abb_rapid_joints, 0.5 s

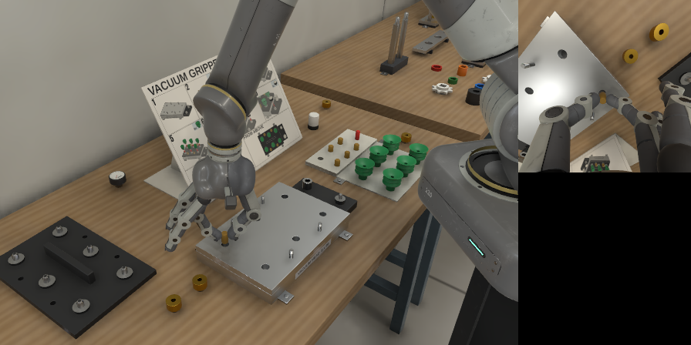R joints 23 35 -8 122 9 25 -44, 460 -227 876, 5 -1 -100, 99 -10 5, 9, tips 0 -20 175, 30 100 174, 0 12 178, -30 100 174. Torso joints 818. Base. Camera 562 501 1510, -19 -80 -56, -97 23 0
MoveAbsJ [23.3,35.4,-7.8,121.5,9.2,24.7,-44.2], vmax, fine, tool0;
g_MoveTo 9.3;
Set_thumb [0.0,-20.4,175.4];
Set_index [30.3,100.1,174.2];
Set_middle [0.0,12.2,177.8];
Set_ring [-30.3,100.1,174.2];
Set_torso [818.4];
Set_base [0.0,0.0,0.0];

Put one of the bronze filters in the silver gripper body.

MoveAbsJ [24.0,36.7,-7.1,121.5,10.0,23.0,-44.2], vmax, fine, tool0;
g_MoveTo 0.0;
Set_thumb [0.0,-14.7,173.3];
Set_index [30.3,94.0,176.3];
Set_middle [0.0,4.1,174.6];
Set_ring [-30.3,94.0,176.3];
Set_base [0.2,0.0,0.0];
